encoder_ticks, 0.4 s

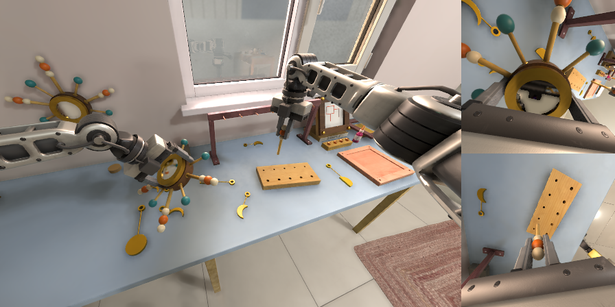R joints 92 10 -80 38 -95 98 -111, 606 -134 199, -1 3 -100, -65 -76 -1, 20. L joints 93 71 -99 121 -89 51 -100, 433 199 153, 32 -45 -83, 43 -72 55, 105. Torso joints 362. Base. Camera 126 8 486, 77 7 -63, 9 -100 0
3098,2163,1134,2481,968,3161,780,20,3103,2857,922,3420,1039,2625,905,105,362,0,0,2048

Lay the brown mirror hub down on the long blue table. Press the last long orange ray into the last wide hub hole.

3098,2164,1134,2484,968,3161,781,0,3071,2749,949,3406,1029,2516,829,95,362,0,0,2048
